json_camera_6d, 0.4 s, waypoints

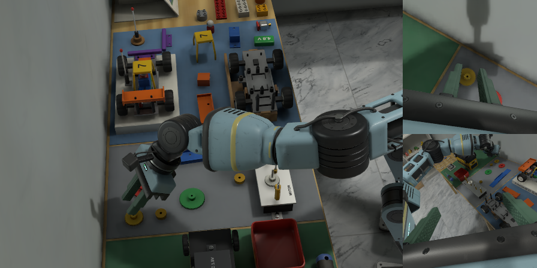R 275 -426 1318, -31 94 -16, -89 -23 39, 110. L -149 145 1265, -53 70 48, -36 -70 62, 28. Base. Camera 1887, -5 -65 -75
{"right": {"position": [0.275, -0.426, 1.318], "rotation": [-0.330, -0.261, -0.907, -0.890, -0.233, 0.391], "gripper": 0.110}, "left": {"position": [-0.149, 0.145, 1.265], "rotation": [-0.769, -0.151, -0.621, -0.364, -0.695, 0.620], "gripper": 0.028}, "base": [0.000, 0.000, 0.000]}

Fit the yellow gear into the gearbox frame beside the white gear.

{"right": {"position": [0.275, -0.426, 1.319], "rotation": [-0.330, -0.261, -0.907, -0.890, -0.233, 0.391], "gripper": 0.110}, "left": {"position": [-0.149, 0.172, 1.296], "rotation": [-0.773, -0.155, -0.616, -0.356, -0.697, 0.623], "gripper": 0.028}, "base": [0.000, 0.000, 0.000]}
